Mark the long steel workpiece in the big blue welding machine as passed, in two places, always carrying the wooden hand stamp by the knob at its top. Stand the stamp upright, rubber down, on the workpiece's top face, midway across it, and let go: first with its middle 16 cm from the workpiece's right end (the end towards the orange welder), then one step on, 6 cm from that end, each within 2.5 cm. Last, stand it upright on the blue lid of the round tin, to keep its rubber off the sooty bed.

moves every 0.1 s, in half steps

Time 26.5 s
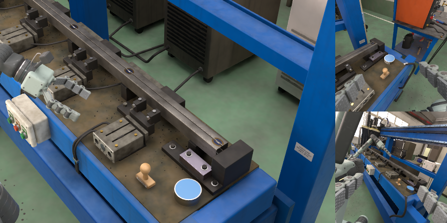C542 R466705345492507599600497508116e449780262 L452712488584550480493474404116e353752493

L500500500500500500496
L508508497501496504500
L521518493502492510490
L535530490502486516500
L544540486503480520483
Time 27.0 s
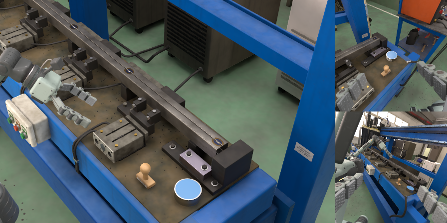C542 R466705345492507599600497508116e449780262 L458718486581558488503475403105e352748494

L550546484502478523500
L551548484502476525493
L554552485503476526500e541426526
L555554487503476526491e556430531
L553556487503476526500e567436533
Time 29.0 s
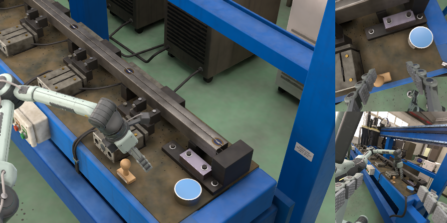C542 R466705345492507599600497508116e448780262 L487756483533591524559500419070e395719510

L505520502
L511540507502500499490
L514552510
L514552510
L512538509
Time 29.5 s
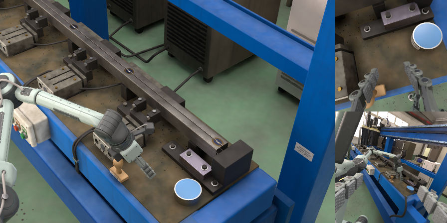C542 R466705345492507599600497508116e448780262 L490768485533591524559500419060e395718509

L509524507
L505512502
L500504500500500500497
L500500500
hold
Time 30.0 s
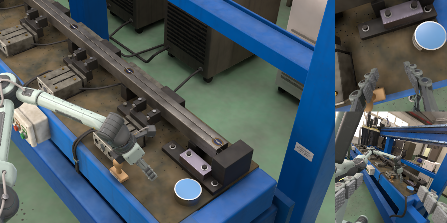C542 R466705345492507599600497508116e448780262 L491770485533591524559500419059e395718509

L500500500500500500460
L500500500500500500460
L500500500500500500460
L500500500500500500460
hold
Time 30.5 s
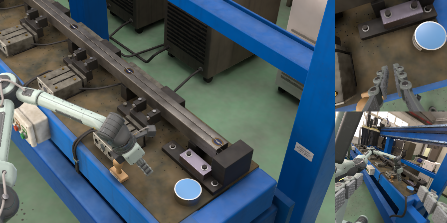C542 R466705345492507599600497508116e448780262 L491770485533591524559500419006e395719509

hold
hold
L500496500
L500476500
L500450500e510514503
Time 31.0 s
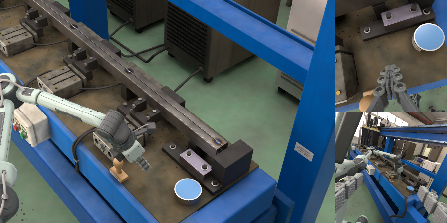C542 R466705345492507599600497508116e448780262 L491766485533591524559500419000e395719509

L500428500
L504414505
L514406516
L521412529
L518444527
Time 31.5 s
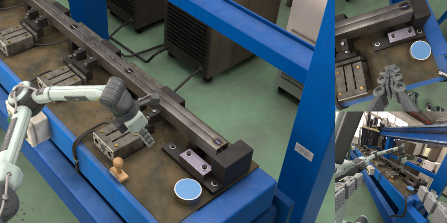C542 R466705345492507599600497508116e449780262 L494742490534591524558499419000e407727511

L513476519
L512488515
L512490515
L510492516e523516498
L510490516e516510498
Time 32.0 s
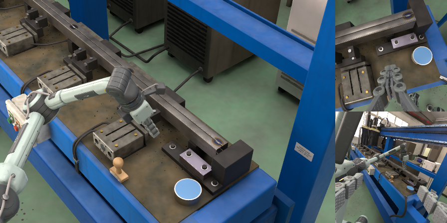C542 R466705345492507599600497508116e449780262 L497739494533591524559500419000e416734511

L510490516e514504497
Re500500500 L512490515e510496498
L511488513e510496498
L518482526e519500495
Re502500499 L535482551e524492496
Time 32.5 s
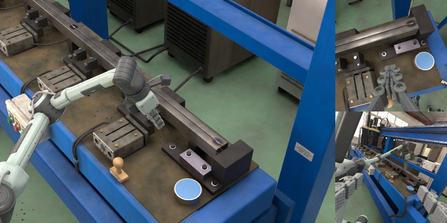C542 R466705345492507599600497508116e448780262 L501735499533591524559500419000e420734510

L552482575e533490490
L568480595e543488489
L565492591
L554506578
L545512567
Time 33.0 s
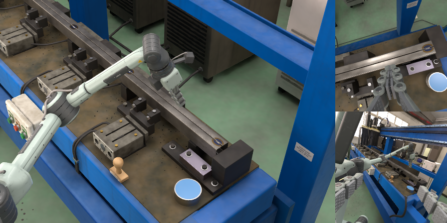C542 R466705345492507599600497508116e449780262 L517734522533592523558500419000e431732508

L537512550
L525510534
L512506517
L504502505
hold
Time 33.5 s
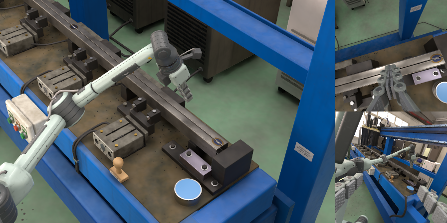C542 R466705345492507599600497508116e449780262 L522736528533591524559500419000e435732506

hold
L483506487500500500540
L465512474500500500540
L449518463500500500540
L437524455498500501540
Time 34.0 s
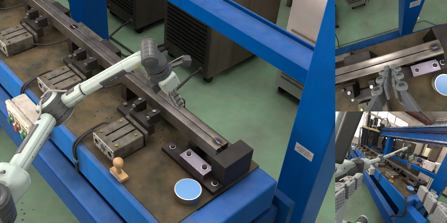C542 R466705345492507599600497508116e449780262 L513739522534591525559501419009e426734509

L429526449498500501540
L425526446498500501540
L425528446498500501540
L425528446497500503527
L425528444497500503500e430502500
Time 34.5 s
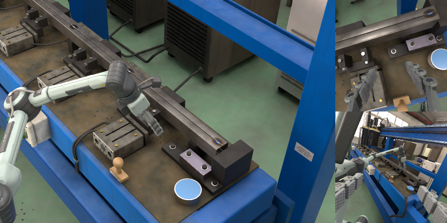C542 R466705345492507599600497508116e449780262 L492746507534591525559501419070e403733512

L425528444e430504495
L425528446e429502492
L428528447e433506490
L431526450e440506488
L439522456e445506488
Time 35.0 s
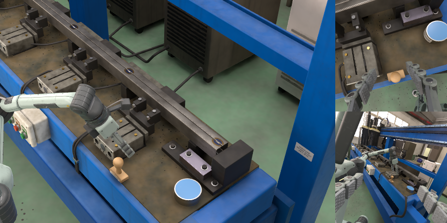C542 R466705345492507599600497508116e449780262 L473754492534591525559501419070e383735509

L453518464e462508490
L467512474
L483508487
L494502496
hold
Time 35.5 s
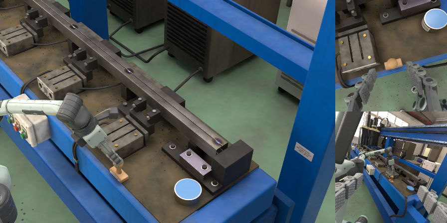C542 R466705345492507599600497508116e449780262 L466756488533591525559500419070e377736507

hold
L506520506500500500493
L514542510500500500484
L517552511
L519550510498500501480
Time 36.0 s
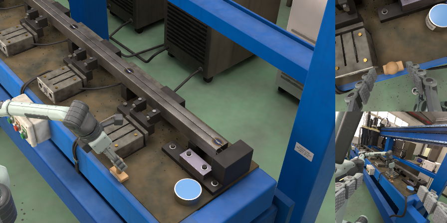C542 R466705345492507599600497508116e449780262 L470765490533591524559500419068e375735507

L514538510
L509524507499500498500
L503512503
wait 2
L500500500500500500460
L500500500500500500460
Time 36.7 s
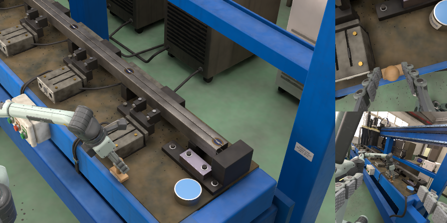C542 R466705345492507599600497508116e449780262 L471770491533591524559500419050e374734506

L500500500500500500460
hold
hold
L500500500500500500460
hold
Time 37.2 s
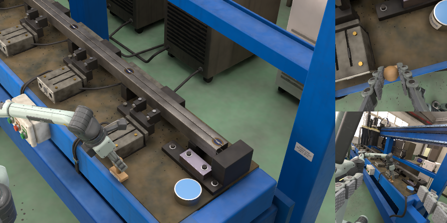C542 R466705345492507599600497508116e449780262 L471770491533591524559500419029e374734506

hold
L500496500
L500476500
L502452499e522510509
L503430501
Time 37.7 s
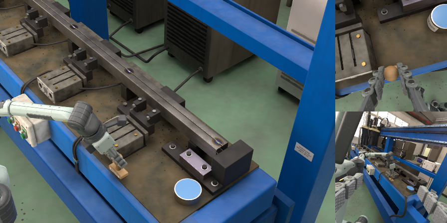C542 R466705345492507599600497508116e449780262 L471764491533591524559499419029e376735507

L506414504
L517408511
L532410523
L551426537500498500500
L566444548
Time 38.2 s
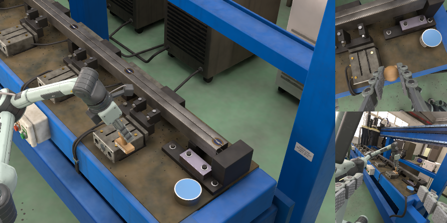C542 R466705345492507599600497508116e448780262 L478741496533592523559499419029e395734511

L578462557
L583472559504498499500
L583480559
L584486561
L584492563
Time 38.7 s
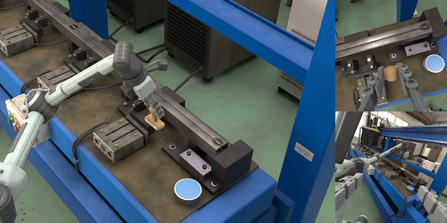C542 R466705345492507599600497508116e448780262 L500733512532592523560499420029e418733511

L584500561
L578508557504498499500
L569512550
L555512540
L538510529
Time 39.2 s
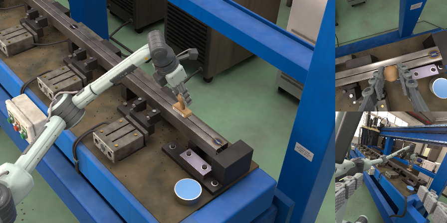C542 R466705345492507599600497508116e448780262 L520735526532592524560500420029e436734506

L519506517
hold
hold
L500500500500498500500
hold
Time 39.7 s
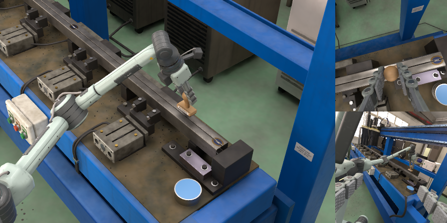C542 R466705345492507599600497508116e449780262 L522736528532591525561500421029e437734505

hold
L500518500
L499534498
L500530500
L500518500500500500540
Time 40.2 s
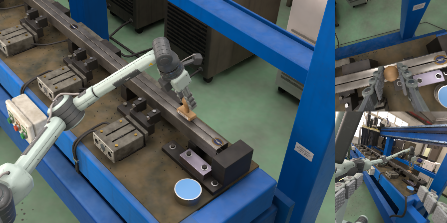C542 R466705345492507599600497508116e449780262 L522741528532591525561500421029e434735507

L501508497500500500540
L500504500500500500540
L500502500498500501540
L500502500498500501540
L500500500500500500534
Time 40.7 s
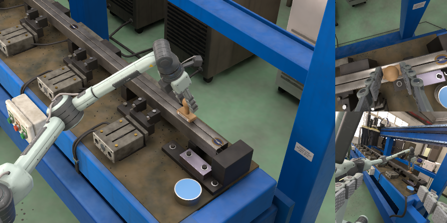C542 R466705345492507599600497508116e449780262 L523742528532592525561500421048e434735507

hold
hold
hold
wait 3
L500498500500500500460
L500498500500500500460
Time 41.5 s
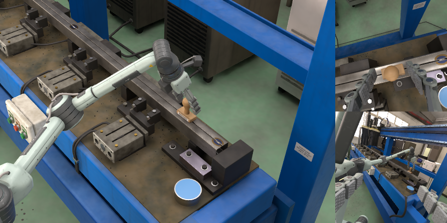C542 R466705345492507599600497508116e449780262 L522742528532591525561500421070e434735507

L500500500499500498460
hold
L500500500500500500460
L500500500500500500460
L500500500500500500460
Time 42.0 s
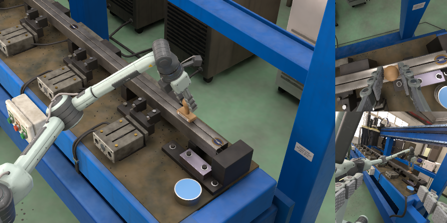C542 R466705345492507599600497508116e449780262 L522742528533591525561499421030e433735507

hold
hold
hold
L501490497
L504474494
